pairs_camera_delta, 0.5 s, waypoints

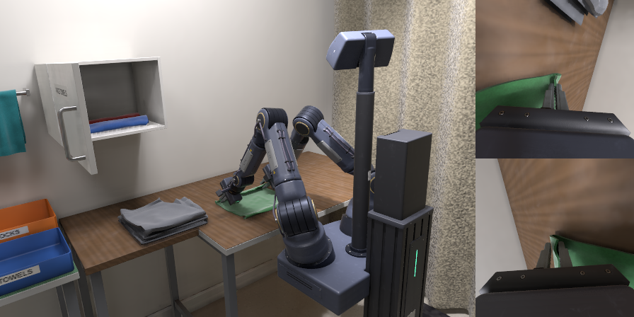R 129 128 1794, -41 48 78, 43 85 -30, 15. L -68 186 1655, -41 47 78, -43 -85 30, 3. Base. Camera 665, -6 -96 -28

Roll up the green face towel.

R: position x=+9 y=-8 z=-18 rotation rx=-8.8 ry=+2.3 rz=-5.8 | L: position x=+0 y=+0 z=+0 grip=-2 | base forward=+0 left=+0 turn_left=+0.0
